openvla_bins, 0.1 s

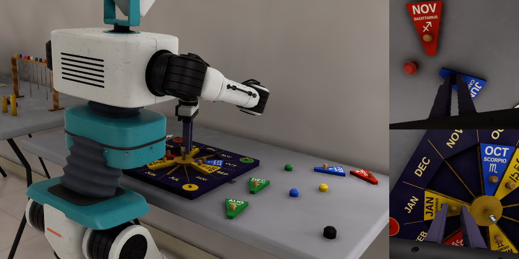R -27 70 1603, -4 96 28, -20 27 -94, 26. L -247 -30 1948, -4 96 29, 100 4 -2, 12. Base. Camera 573, 4 -96 -29

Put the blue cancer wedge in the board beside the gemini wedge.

128 126 128 128 128 128 52 129 127 126 128 130 129 0 128 128 128
